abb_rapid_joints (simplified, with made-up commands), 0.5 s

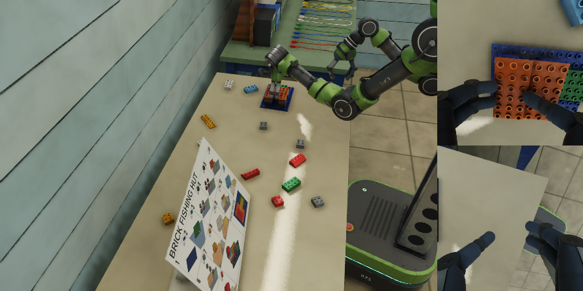R joints -7 -10 138 18 -92 157, 401 -149 863, 0 0 -100, -81 -59 0, 45, tips 0 -31 145, 12 31 146, -12 31 146. L joints -14 26 79 33 -85 122, 623 25 794, 0 3 -100, 25 -97 -3, 33, tips 0 25 129, 12 -25 131, -12 -25 130. Torso joints 540. Base. Camera 88 1280 1724, 42 -61 -67, -84 -54 -4
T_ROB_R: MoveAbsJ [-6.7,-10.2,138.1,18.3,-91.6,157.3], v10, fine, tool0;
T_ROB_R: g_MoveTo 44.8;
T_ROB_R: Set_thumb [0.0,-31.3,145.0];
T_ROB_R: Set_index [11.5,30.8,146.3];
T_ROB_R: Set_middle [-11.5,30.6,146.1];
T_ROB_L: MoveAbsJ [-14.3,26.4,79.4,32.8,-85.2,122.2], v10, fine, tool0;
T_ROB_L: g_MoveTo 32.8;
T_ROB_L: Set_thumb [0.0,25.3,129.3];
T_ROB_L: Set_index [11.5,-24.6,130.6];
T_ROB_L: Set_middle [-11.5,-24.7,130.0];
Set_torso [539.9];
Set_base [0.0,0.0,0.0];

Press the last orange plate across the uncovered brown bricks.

T_ROB_R: MoveAbsJ [-6.7,-9.9,137.9,18.3,-91.7,157.3], v10, fine, tool0;
T_ROB_R: g_MoveTo 44.9;
T_ROB_R: Set_thumb [0.0,-30.7,144.5];
T_ROB_R: Set_index [11.5,30.1,146.3];
T_ROB_R: Set_middle [-11.5,30.2,146.0];
T_ROB_L: MoveAbsJ [-13.8,26.0,78.6,34.0,-84.0,121.1], v20, fine, tool0;
T_ROB_L: g_MoveTo 18.0;
T_ROB_L: Set_thumb [0.0,19.4,126.8];
T_ROB_L: Set_index [11.5,-19.5,128.8];
T_ROB_L: Set_middle [-11.5,-20.5,129.3];
